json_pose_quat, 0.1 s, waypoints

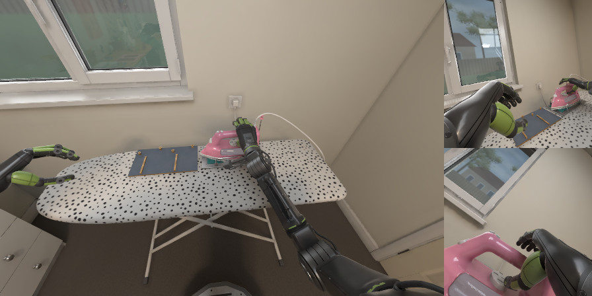R 658 -126 996, 83 8 -56, 55 7 83, 71, tips 16 3 124, 21 89 125, 4 90 125, -13 90 121, -28 92 108. L 427 373 1096, 37 -68 -63, -79 14 -60, 36, tips 15 -22 124, 21 -73 126, 4 -72 125, -13 -73 121, -28 -75 109. Base. Head -6 43. Camera 104 -6 1433, 73 -7 -68, -10 -100 0
{"right": {"position": [0.658, -0.126, 0.996], "rotation": [0.319, 0.588, 0.658, 0.346], "gripper": 0.071, "thumb": [0.016, 0.003, 0.124], "index": [0.021, 0.089, 0.125], "middle": [0.004, 0.090, 0.125], "ring": [-0.013, 0.090, 0.121], "little": [-0.028, 0.092, 0.108]}, "left": {"position": [0.427, 0.373, 1.096], "rotation": [0.038, 0.500, -0.752, 0.426], "gripper": 0.036, "thumb": [0.015, -0.022, 0.124], "index": [0.021, -0.073, 0.126], "middle": [0.004, -0.072, 0.125], "ring": [-0.013, -0.073, 0.121], "little": [-0.028, -0.075, 0.109]}, "base": [0.000, 0.000, 0.000], "head": [-0.098, 0.750]}

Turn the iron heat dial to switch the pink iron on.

{"right": {"position": [0.657, -0.121, 1.002], "rotation": [0.327, 0.583, 0.648, 0.365], "thumb": [0.015, 0.003, 0.124], "index": [0.021, 0.090, 0.125], "little": [-0.028, 0.092, 0.109]}, "left": {"position": [0.426, 0.373, 1.096], "gripper": 0.035, "thumb": [0.015, -0.021, 0.124], "index": [0.021, -0.072, 0.125]}, "head": [-0.100, 0.750]}
